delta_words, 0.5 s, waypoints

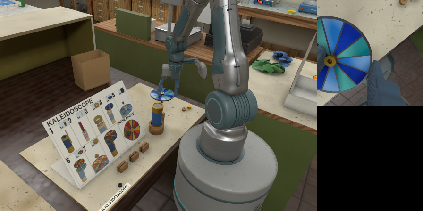R 107 620 1010, 5 100 -1, 100 -5 -6, 65. Camera 849, 3 57 82, 100 -5 0

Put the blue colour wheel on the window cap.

R down 12 away 1 tipaway 0 close 6
